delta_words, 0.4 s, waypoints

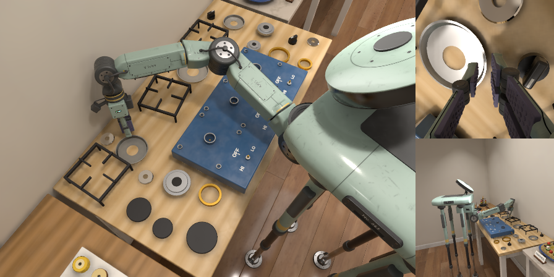R -291 943 578, 8 96 -26, -26 28 93, 17. Base. Camera 983, 0 87 50, 100 0 0

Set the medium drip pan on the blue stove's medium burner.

R right 2 down 18 near 5 B500500500
